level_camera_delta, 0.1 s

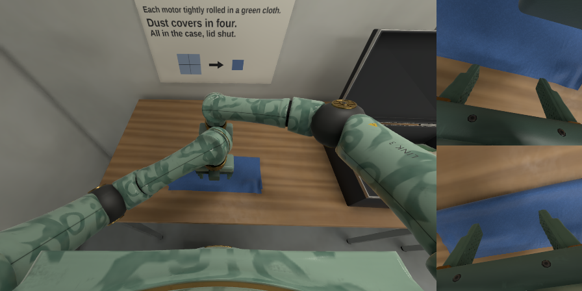R -8 527 364, 0 100 1, 100 0 -2, 84. L -11 528 250, 0 100 10, 100 0 -2, 84. Base. Head 0 54. Camera 627, 0 81 58, 100 0 0

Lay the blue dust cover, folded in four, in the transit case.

R499514501499500500500 L500514500 B500500500
